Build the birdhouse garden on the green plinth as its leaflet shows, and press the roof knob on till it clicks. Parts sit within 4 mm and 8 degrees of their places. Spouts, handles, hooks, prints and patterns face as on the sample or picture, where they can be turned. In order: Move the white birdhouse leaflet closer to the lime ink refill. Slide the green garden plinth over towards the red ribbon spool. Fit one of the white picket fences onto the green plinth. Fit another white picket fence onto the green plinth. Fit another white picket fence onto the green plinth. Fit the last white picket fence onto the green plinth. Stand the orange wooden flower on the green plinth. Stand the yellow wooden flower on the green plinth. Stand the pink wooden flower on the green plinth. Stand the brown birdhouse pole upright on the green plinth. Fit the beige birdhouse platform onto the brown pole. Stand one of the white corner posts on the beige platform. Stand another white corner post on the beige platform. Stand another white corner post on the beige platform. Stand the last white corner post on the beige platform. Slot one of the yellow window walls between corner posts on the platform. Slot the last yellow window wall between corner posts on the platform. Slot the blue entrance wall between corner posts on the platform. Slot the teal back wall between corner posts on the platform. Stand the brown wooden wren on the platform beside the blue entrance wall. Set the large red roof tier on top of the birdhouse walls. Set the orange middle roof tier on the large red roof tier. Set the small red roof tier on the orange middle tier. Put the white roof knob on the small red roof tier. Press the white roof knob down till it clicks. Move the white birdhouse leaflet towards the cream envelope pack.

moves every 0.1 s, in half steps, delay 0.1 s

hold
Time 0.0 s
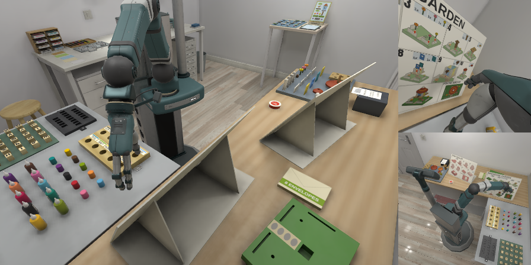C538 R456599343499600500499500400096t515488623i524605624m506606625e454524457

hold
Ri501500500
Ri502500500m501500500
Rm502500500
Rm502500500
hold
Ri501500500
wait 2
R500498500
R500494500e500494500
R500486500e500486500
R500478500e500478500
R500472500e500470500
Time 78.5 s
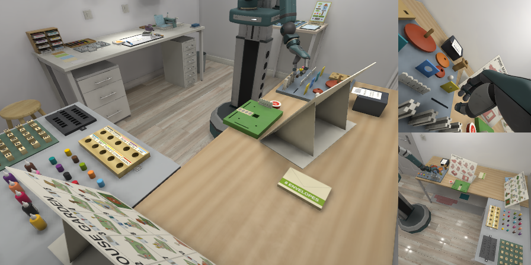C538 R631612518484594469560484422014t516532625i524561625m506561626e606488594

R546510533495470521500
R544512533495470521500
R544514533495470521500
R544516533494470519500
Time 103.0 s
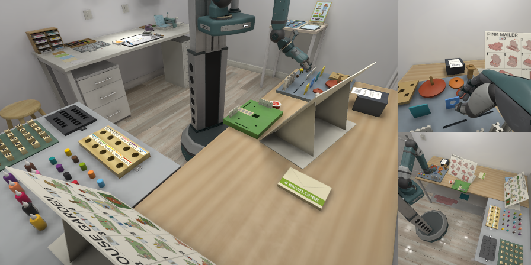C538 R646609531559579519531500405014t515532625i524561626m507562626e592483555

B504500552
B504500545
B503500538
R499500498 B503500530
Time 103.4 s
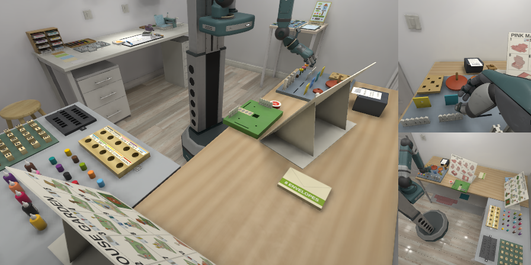C538 R656609547556579527544500410014t515532625i524561626m507562626e599483564

B502500522
B502500515
R501500497 B501500508
B505500509
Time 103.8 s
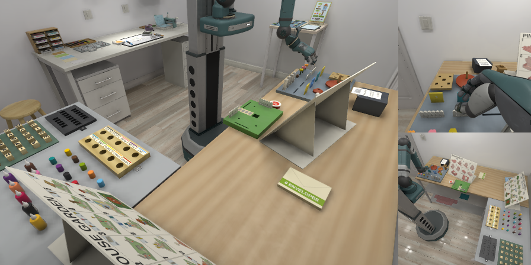C538 R660609553554579530548500412014t515532625i524561626m507562626e602483567

B514500522
R500500500 B524501541
R503502501 B530501554
B529501553
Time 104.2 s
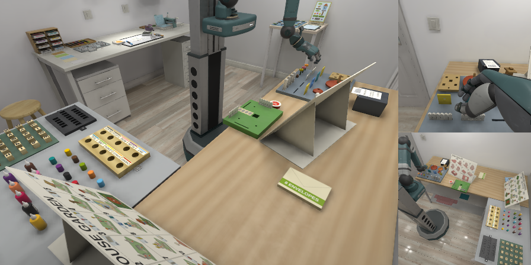C538 R670609559551579535556500417014t515532625i524561626m507562626e611483568

B522501540
B510500522
R498498501
R497498499
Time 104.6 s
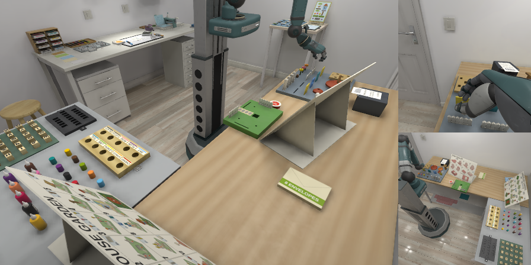C538 R677609567548579538562500422014t515532625i524561626m507562626e617483570

hold
hold
hold
hold
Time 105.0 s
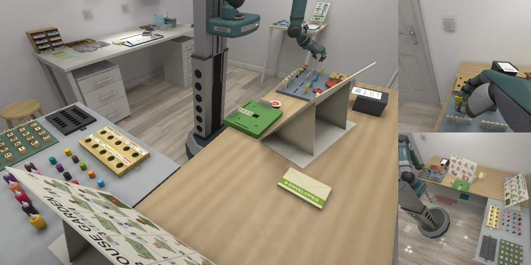C538 R676609566549579538562500421014t515532625i524561626m507562626e617483570

hold
hold
R497512492500502500500
R497524486
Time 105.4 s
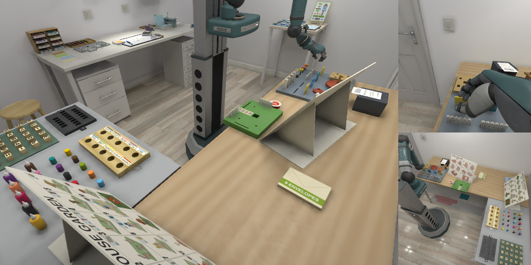C538 R676610565549579538561500421014t515532625i524561626m507562626e617483569

R497534480500504500500
R494536479501504502500
R494530483
R496520489498502501500
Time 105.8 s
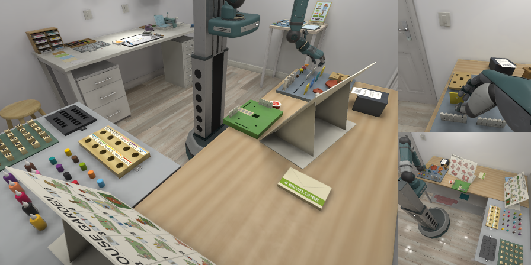C538 R675617561549579536559500419014t515532625i524561626m507562626e621490566

R498512494
R501506496
hold
hold
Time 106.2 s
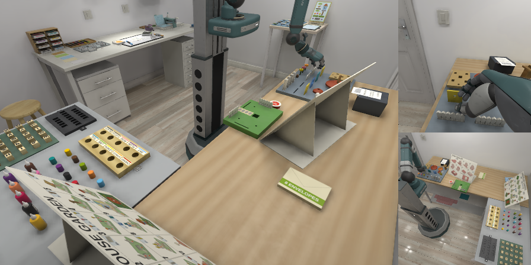C538 R675619560549579536559500419014t515532625i524561626m507562626e621491565

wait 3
R502498518501498497500
R503498533501494497500
R503504533501494497500
R502510523
